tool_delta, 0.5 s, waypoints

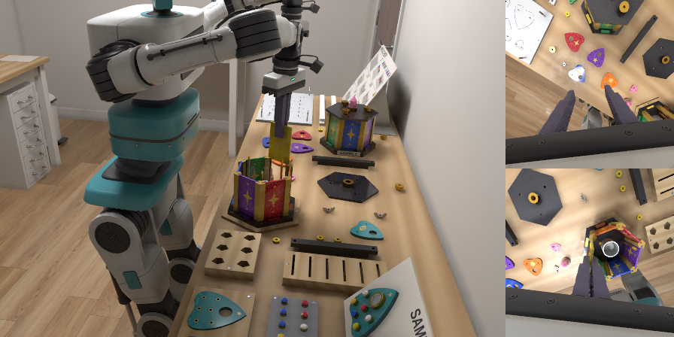R 91 470 1123, -1 100 1, -62 0 -79, 3. L 128 396 1481, -1 100 0, 56 0 -83, 61. Base. Camera 683, 2 46 89, 100 -4 0

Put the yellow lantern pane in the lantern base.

R501500554500500500497 L500500500 B500500500
